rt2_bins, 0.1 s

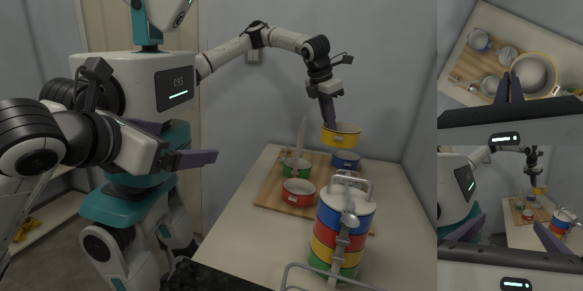R 267 -212 329, 16 93 -33, 95 -23 -18, 128. L 557 264 247, 32 20 -93, 53 -85 0, 5. Base. Camera 484 -606 507, -32 87 -38, 94 35 1

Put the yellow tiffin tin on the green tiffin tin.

0 128 128 128 128 128 128 0 117 138 138 129 128 129 255 128 128 128
